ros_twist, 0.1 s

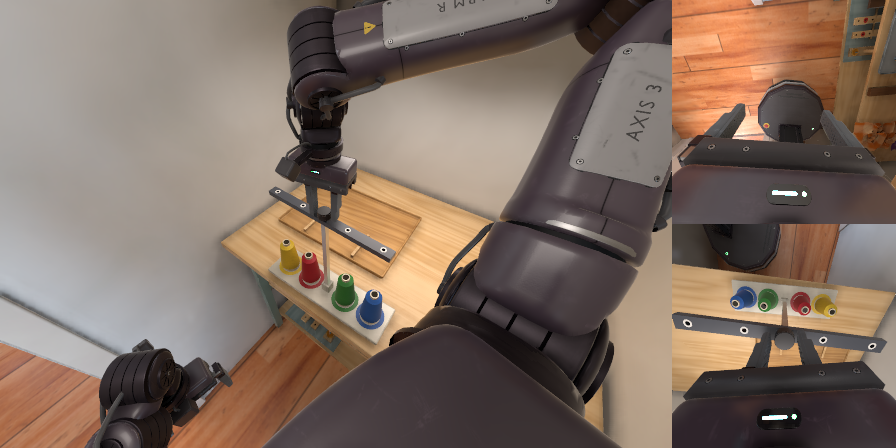R 395 -289 1135, 0 0 -100, 93 37 0, 37. L 365 84 862, 0 0 -100, 0 -100 0, 110. Base. Head -43 45. Camera 113 -57 1465, 51 -48 -71, -68 -73 0

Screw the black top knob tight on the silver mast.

right_twist: {linear: {x: 0.000, y: 0.003, z: -0.001}, angular: {x: 0.01, y: 0.01, z: 0.99}}
right_gripper: {position: 0.020}
left_twist: {linear: {x: 0.000, y: 0.000, z: 0.000}, angular: {x: 0.00, y: 0.00, z: 0.00}}
left_gripper: {position: 0.110}
cmd_vel: {linear: {x: 0.000, y: 0.000}, angular: {z: 0.00}}
head: {pan: 0.00, tilt: 0.00}
